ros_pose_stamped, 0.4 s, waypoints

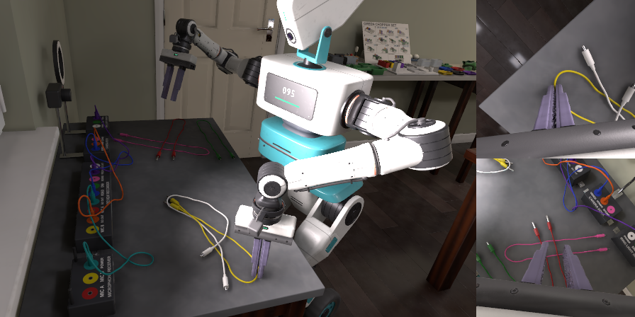R 295 -441 922, 38 17 -91, 42 -91 1, 30. L 473 263 732, 0 0 -100, 58 -81 0, 3. Base. Camera 961 666 1370, -61 -64 -47, -76 65 9
right_pose: {position: {x: 0.2955, y: -0.4412, z: 0.9219}, orientation: {x: -0.953, y: -0.212, z: -0.211, w: 0.042}}
right_gripper: {position: 0.0296}
left_pose: {position: {x: 0.4734, y: 0.2628, z: 0.7320}, orientation: {x: -0.952, y: -0.305, z: 0.001, w: 0.001}}
left_gripper: {position: 0.0029}
base: {forward: 0.0000, left: 0.0000, turn_left: 0.000}

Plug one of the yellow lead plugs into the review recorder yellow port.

right_pose: {position: {x: 0.2956, y: -0.4411, z: 0.9220}, orientation: {x: -0.953, y: -0.212, z: -0.211, w: 0.042}}
left_pose: {position: {x: 0.4747, y: 0.2107, z: 0.8773}, orientation: {x: -0.951, y: -0.301, z: -0.065, w: -0.041}}
left_gripper: {position: 0.0005}
base: {forward: -0.0001, left: 0.0000, turn_left: 0.000}
